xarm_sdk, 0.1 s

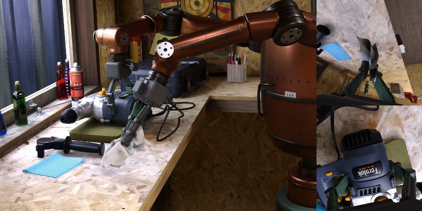R 657 -362 87, -2 -1 -100, 84 54 -2, 121. L 851 51 117, 57 0 -82, 0 100 0, 4. Camera 1493 1330 587, -49 -83 -25, -86 51 -3
right.set_servo_cartesian([656.9, -362.2, 86.9, -178.9, -0.1, 122.5])
right.set_gripper_position(747)
left.set_servo_cartesian([850.7, 51.3, 116.5, 179.9, 34.9, 179.8])
left.set_gripper_position(26)

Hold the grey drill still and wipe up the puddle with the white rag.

right.set_servo_cartesian([656.6, -356.3, 92.2, -180.0, -0.1, 122.5])
right.set_gripper_position(689)
left.set_servo_cartesian([850.1, 52.3, 117.0, 180.0, 34.9, 179.8])
left.set_gripper_position(0)
